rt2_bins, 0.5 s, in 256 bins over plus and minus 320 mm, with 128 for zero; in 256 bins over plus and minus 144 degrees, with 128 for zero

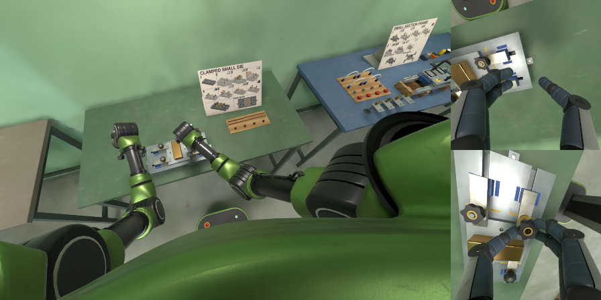R 541 77 120, -12 -6 -99, -92 -37 14, 23, tips 0 -21 145, 12 20 147, -12 19 146. L 558 353 171, 0 -1 -100, 29 96 -1, 41, tips 0 30 145, 12 -29 146, -12 -29 147. Base. Camera 94 -14 957, 42 -11 -90, -25 -97 0

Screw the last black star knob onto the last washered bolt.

0 128 128 122 128 128 128 239 128 128 128 128 128 128 128 128 128 128 128 128 128 128 128 171 128 128 128 128 128 128 128 128 128 128 128 128
